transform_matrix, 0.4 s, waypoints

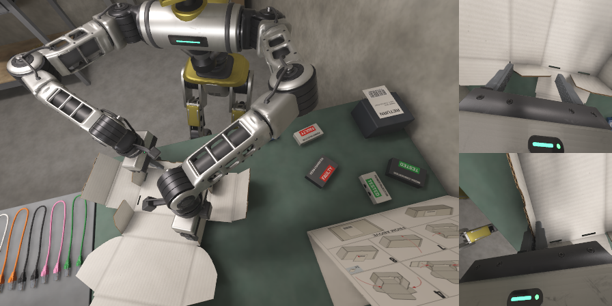R 437 -58 43, 0 21 -98, 100 2 1, 3. L 578 116 77, 16 0 -99, -99 0 -16, 86. Base. Camera 612 254 641, -38 -15 -91, -19 98 -8
right matrix: -0.025 1.000 0.002 0.437 0.977 0.024 0.211 -0.058 0.210 0.008 -0.978 0.043; gripper: 0.003
left matrix: 0.004 -0.987 0.158 0.578 -1.000 -0.003 0.004 0.116 -0.003 -0.158 -0.987 0.077; gripper: 0.086
base: 0.000 0.000 0.000

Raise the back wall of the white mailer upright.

right matrix: -0.003 1.000 0.013 0.440 0.978 0.001 0.210 -0.059 0.210 0.013 -0.978 0.041; gripper: 0.000
left matrix: 0.002 -1.000 -0.009 0.554 -1.000 -0.002 -0.001 0.115 0.001 0.009 -1.000 0.090; gripper: 0.082
